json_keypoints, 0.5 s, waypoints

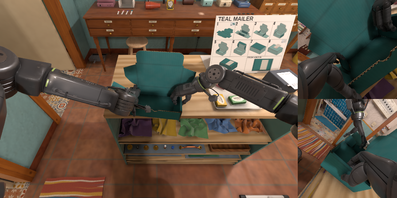R 524 -137 874, 1 7 -100, 13 99 7, 13, tips 13 27 103, 16 53 104, 4 53 104, -10 53 101, -23 53 92. L 518 56 878, 14 -2 -99, -98 10 -14, 81, tips 12 15 100, 18 -99 97, 3 -112 91, -11 -103 94, -24 -99 77. Base. Head 0 50. Camera 130 0 1375, 64 0 -77, 0 -100 0
{"right": {"points": [522.6, -146.2, 993.8, 521.5, -154.0, 872.9, 525.9, -120.9, 875.4], "thumb": [13.2, 26.8, 103.5], "index": [16.1, 52.5, 104.0], "middle": [4.2, 53.3, 104.1], "ring": [-10.4, 52.9, 101.5], "little": [-22.9, 52.6, 92.0]}, "left": {"points": [500.5, 57.7, 996.5, 468.2, 60.9, 870.5, 567.2, 50.5, 885.1], "thumb": [12.4, 15.2, 99.7], "index": [17.6, -98.6, 97.4], "middle": [2.5, -111.7, 91.2], "ring": [-10.7, -103.1, 94.3], "little": [-23.9, -99.2, 76.8]}, "base": [0.0, 0.0, 0.000], "head": [-0.001, 0.872]}

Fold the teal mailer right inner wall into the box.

{"right": {"points": [523.6, -139.1, 992.3, 522.3, -149.2, 872.3, 524.9, -129.4, 872.3], "thumb": [18.4, 65.7, 78.8], "index": [17.2, 30.6, 94.2], "middle": [3.3, 42.3, 99.1], "ring": [-10.3, 47.7, 99.6], "little": [-23.0, 53.0, 92.0]}, "left": {"points": [502.0, 57.6, 992.5, 466.9, 60.9, 867.3, 566.2, 50.4, 879.6], "thumb": [12.5, 17.9, 98.4], "index": [17.5, -99.9, 96.7], "middle": [3.6, -100.9, 97.0], "ring": [-10.7, -99.2, 96.3], "little": [-23.9, -97.1, 78.8]}}
